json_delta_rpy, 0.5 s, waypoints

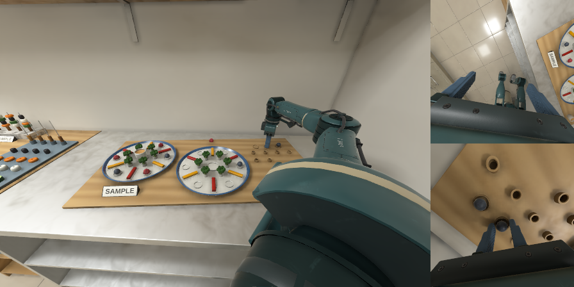R 301 -731 31, -1 0 -100, -26 97 0, 31. L 506 223 369, 0 0 -100, 0 -100 0, 110. Base. Head -49 32. Camera 88 -68 425, 56 -64 -52, -75 -66 0

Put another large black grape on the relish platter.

{"right": {"position": {"x": 0.1, "y": 0.0, "z": 0.0}, "rotation": {"roll": -0.2, "pitch": 0.2, "yaw": 0.0}, "grip": 0.21}, "base": {"forward": 0.0, "left": -0.1, "turn_left": 0.0}}
